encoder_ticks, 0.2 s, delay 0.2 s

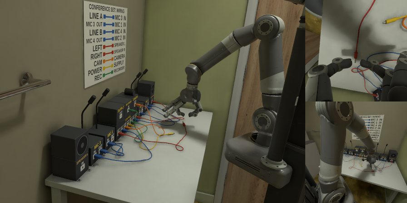R joints 1 7 13 125 -24 48 -49, 501 59 73, 16 -8 -98, 55 84 2, 20, tips 0 -23 158, 30 123 159, 0 21 160, -30 125 157. Torso joints 563. Camera -430 1059 574, 74 -60 -30, -61 -79 7
2055,2129,2192,3468,1771,2589,1495,20,0,-23,158,30,123,159,0,21,160,-30,125,157,563

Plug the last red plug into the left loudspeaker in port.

2052,2142,2187,3450,1759,2598,1516,21,0,-23,158,30,125,157,0,21,160,-30,125,157,563
